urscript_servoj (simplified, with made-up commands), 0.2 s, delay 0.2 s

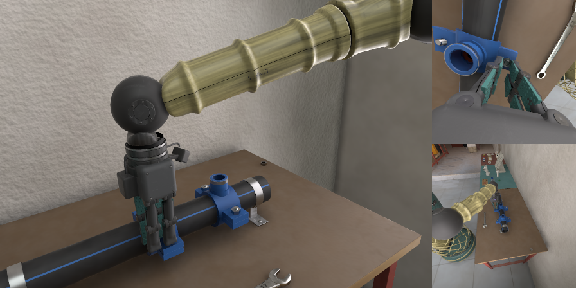R joints 103 23 71 100 101 75 159, 720 35 97, -1 0 -100, -100 -6 1, 16. Torso joints 600. Camera 250 182 453, 80 -46 -37, -51 -86 -4
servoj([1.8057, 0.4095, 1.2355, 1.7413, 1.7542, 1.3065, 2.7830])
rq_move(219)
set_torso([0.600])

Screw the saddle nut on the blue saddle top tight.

servoj([1.8055, 0.4072, 1.2353, 1.7394, 1.7547, 1.3059, 2.7883])
rq_move(185)
